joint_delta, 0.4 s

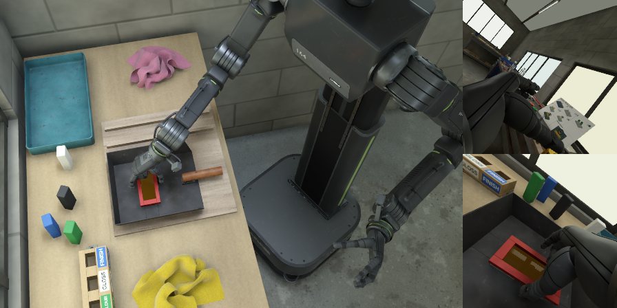R joints 14 15 -23 83 -5 -61 57, 552 -193 47, 7 14 -99, 89 -46 0, 47, tips 13 0 104, 13 82 104, 5 36 63, -8 34 55, -18 33 50. L joints -46 20 13 118 55 28 48, 354 363 242, 94 -35 1, -33 -91 -26, 81, tips 13 10 103, 18 -89 104, 3 -89 105, -11 -90 102, -24 -88 86. Torso joints 885. Base. Camera 811 451 1344, -34 -37 -86, -77 64 2

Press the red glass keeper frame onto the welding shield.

R451524545514595632508499t500499500i500496501m500500500r500500500l501500500 L500500500499500501500500 B500500500
